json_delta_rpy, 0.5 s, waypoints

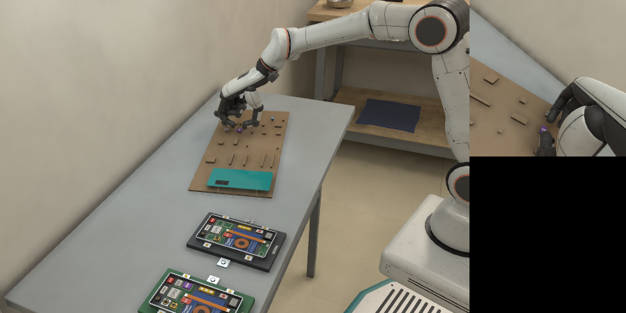R 710 104 22, -4 7 -100, 87 48 0, 7, tips 24 46 155, 25 88 157, 9 62 105, -14 57 94, -30 55 84. Base. Camera -74 927 706, 58 -58 -57, -74 -67 -5

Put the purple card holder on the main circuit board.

{"arm": {"position": {"x": -2.4, "y": 4.3, "z": -9.5}, "rotation": {"roll": 0.5, "pitch": 0.4, "yaw": 0.0}, "thumb": {"thumb_x": 0.1, "thumb_y": 0.1, "thumb_z": 0.0}, "index": {"index_x": -0.2, "index_y": -0.6, "index_z": -0.2}, "middle": {"middle_x": -0.2, "middle_y": 0.3, "middle_z": 0.5}, "ring": {"ring_x": -0.1, "ring_y": 0.2, "ring_z": -0.1}, "little": {"little_x": 0.3, "little_y": 0.2, "little_z": -0.3}}, "base": {"forward": 0.3, "left": -0.3, "turn_left": 0.0}}
